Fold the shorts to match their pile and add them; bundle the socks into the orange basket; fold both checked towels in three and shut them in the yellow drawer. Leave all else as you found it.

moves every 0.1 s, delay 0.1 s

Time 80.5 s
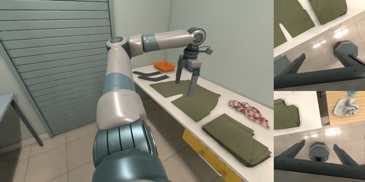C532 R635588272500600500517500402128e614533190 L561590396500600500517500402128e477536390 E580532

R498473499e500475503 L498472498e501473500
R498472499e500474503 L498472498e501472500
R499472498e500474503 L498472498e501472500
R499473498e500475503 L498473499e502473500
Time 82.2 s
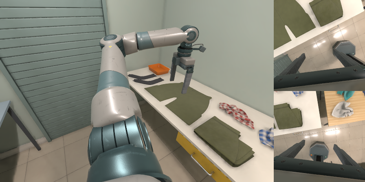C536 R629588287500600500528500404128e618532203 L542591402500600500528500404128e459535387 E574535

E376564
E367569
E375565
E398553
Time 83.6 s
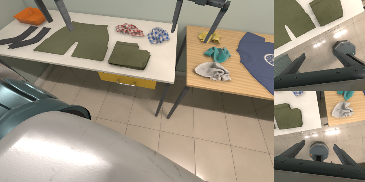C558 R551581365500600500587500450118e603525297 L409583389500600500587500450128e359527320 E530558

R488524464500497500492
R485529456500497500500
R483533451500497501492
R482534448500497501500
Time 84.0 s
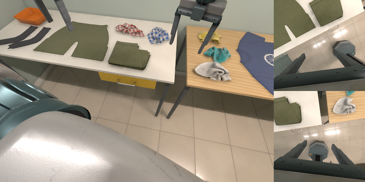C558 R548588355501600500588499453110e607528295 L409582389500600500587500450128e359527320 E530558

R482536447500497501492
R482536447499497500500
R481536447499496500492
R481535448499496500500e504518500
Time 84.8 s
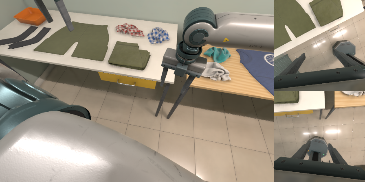C558 R534616318500600500592500460070e615543292 L409583389500600500587500450128e360527321 E530558

R482535448500496500493
R483533451499496500500
R484530455499497500497
R487524464
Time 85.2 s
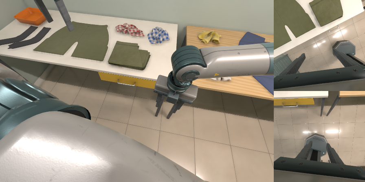C558 R528626302500600501593500464063e612549294 L409582389500600500587500450128e360527321 E530558

R491518472500498500500
R495510483
hold
hold
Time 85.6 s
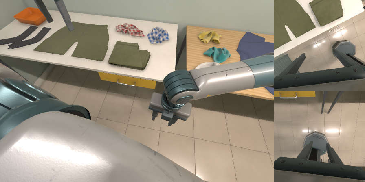C558 R525634292500600501594500466060e608556297 L409582389500600500587500450128e360527321 E530558

hold
hold
hold
hold
R501499498
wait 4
L500500498
L500502498500499499500
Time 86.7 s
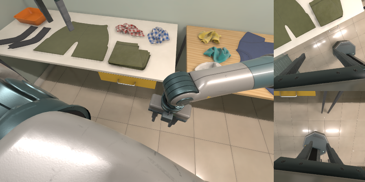C558 R525634292500600500594500466060e608556297 L409582389500600500587500450128e360527321 E530558

L500506499500498498500
L500511499499496497500
L501517500498495497500
L502522501497494496500e500523507
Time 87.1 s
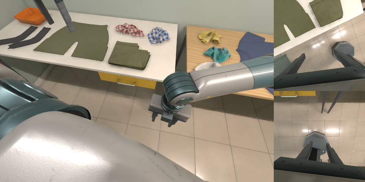C558 R525634292500600500594500466060e608556297 L409586389503600499589497454128e359531321 E530558

L504526501497494495500e499528506
L507531502497493494500e500536508
L511535502496492494500e502538509
L515540502495491494500e505544511
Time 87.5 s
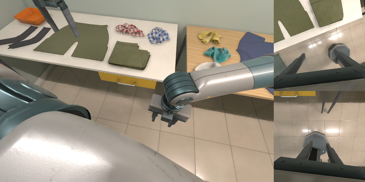C558 R525634292500600500594500466060e608556297 L411595391509600496591490460128e359538322 E530558

L521544503494491493500e508548515
L527546503494492493500e511550515
L535547504494492493500e517551519
L543548504493493494500e523551523
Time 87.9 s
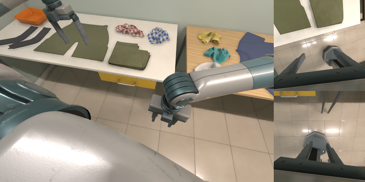C558 R525634292500600500594500466060e608557297 L420613392519598489594479472128e362557328 E530558

L551548504493494494500e529551526
L559546504493495495500e535550528
L566544503493496495500e540547529
L573540502493497496500e546542531
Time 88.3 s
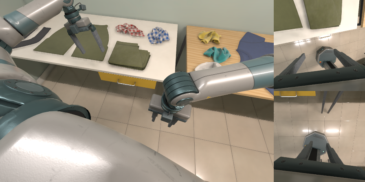C558 R525634291500600500594500466060e608556296 L439630394526595481594470481128e373574337 E530558

L578536500493498497500e552538533
L583531499494500499500e558532534
L587526497495501500500e562526534
L589520495497502502500e566520533
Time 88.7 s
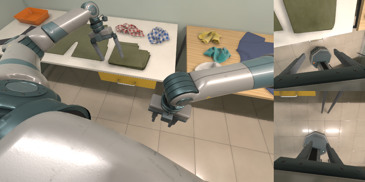C558 R525634291500600500594500466060e608556296 L467642395528592473593467485128e392585348 E530558

L590514493499502503500e568514531
L589509492500503503500e570508529
L587504490502504504500e571501527
L584500489503504505500e572495525
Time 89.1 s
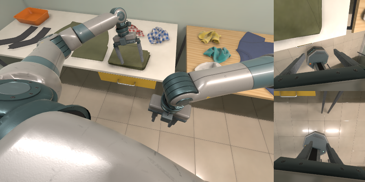C558 R524634291500600500594500466060e608556297 L498647393524593471594470482128e415589359 E530558

L580496488505504506500e571490522
L575493489506504506500e569486518
L569490489507504506500e567483514
L563488489508504506500e564479511
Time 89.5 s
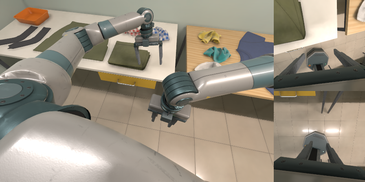C558 R524634291500600500594500466060e607556297 L521645390516595475595478476128e433586365 E530558

L558487489509504506500e560477508
L552486490509504505500e556478505
L547485491510503505500e550478502
L541485492509502505500e546478500
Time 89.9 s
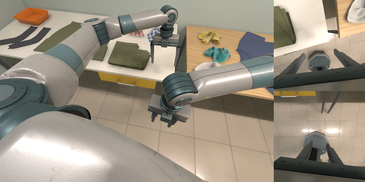C558 R524634291500600500594500466060e607556297 L543641386507599485595489469128e458577368 E530558

L536486493509502504500e541478499
L530487495508502503500e536481498
L525488496508501503500e530484497
L520490496506501502500e525487497
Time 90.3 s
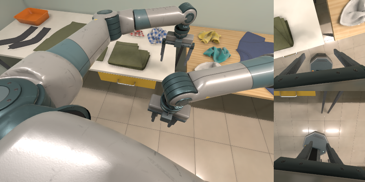C558 R524634291500600500594500466060e607556297 L554637385502600495594497467128e470569368 E530558

L515492497505501502500e521489497
L510494498
L505496498
L501498498501500500500
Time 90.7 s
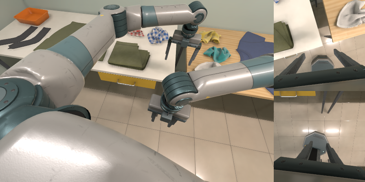C558 R524634291500600500594500466060e607556297 L558635384500600499594500466128e475566367 E530558

hold
hold
hold
hold
hold
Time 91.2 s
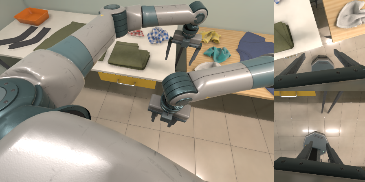C558 R524634291500600500594500466060e607556297 L558634384500600500594500466128e475566367 E530558

hold
L500498498
hold
hold
L500498498
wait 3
B501503500
B502508501
B503513501
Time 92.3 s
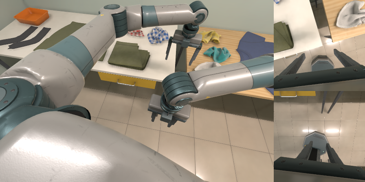C558 R524634291500600500594500466060e607556297 L558634384500600500594500466128e474566368 E530558

B503517501
R498499500 B504521502
B506525502
B507529502
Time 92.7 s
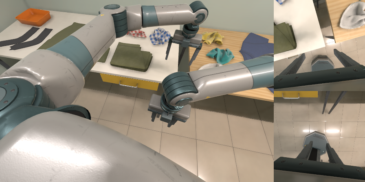C558 R524634291500600500594500466060e606556298 L558634384500600500594500466128e473566369 E530558

B507533502
B508537503
B509541504
B510545504
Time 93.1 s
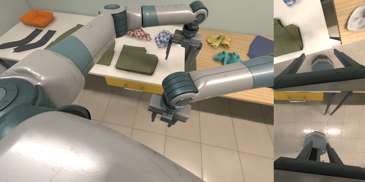C558 R524634291500600500594500466060e605556299 L558634384500600500594500466128e472566369 E530558

B510549504
B511552504
B512554504
B513557505
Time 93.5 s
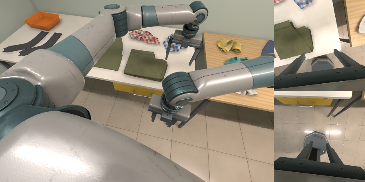C558 R524634291500600500594500466060e607556297 L558634384500600500594500466128e474566368 E530558

B513560505
B513563505
B514566505
B515568506
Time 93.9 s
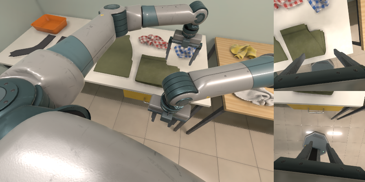C558 R524634291500600500594500466060e606556297 L558634384500600500594500466128e474566367 E530558

B515570506
B515571506
B516573506
B516574506
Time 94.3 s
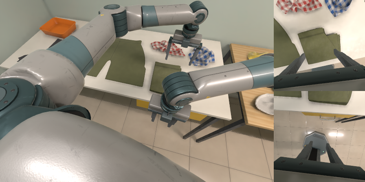C558 R524634291500600500594500466060e607556297 L558634384500600500594500466128e475566367 E530558

B516575506
B516575506
B516576506
B516576506
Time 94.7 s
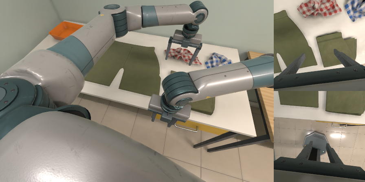C558 R524634291500600500594500466060e604556300 L558634384500600500594500466128e471566370 E530558

B516576506
B517575506
B516575506
B516574506
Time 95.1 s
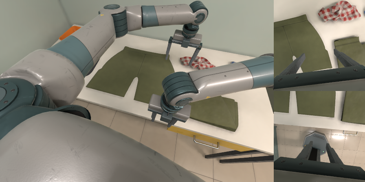C558 R524634291500600500594500466060e607556297 L559634384500600500594500466128e475566367 E530558

B516574506
B516572506
B515570506
B515568506
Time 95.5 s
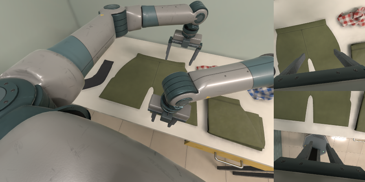C558 R524634291500600500594500466060e607556297 L559634384500600500594500466128e475566367 E530558

B514567505
B514564505
B513562505
B513559505
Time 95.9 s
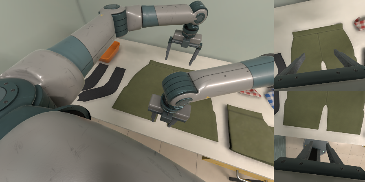C558 R524634291500600500594500466060e604556299 L559634384500600500594500466128e472566369 E530558

B512556504
B512553504
B511550504
B510546504
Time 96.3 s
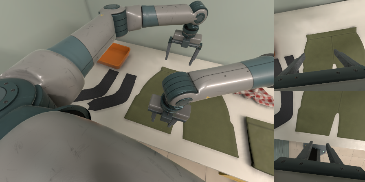C558 R524634291500600500594500466060e605556299 L559634384500600500594500466128e473566369 E530558

B509542504
B508539503
B507535503
B507531503
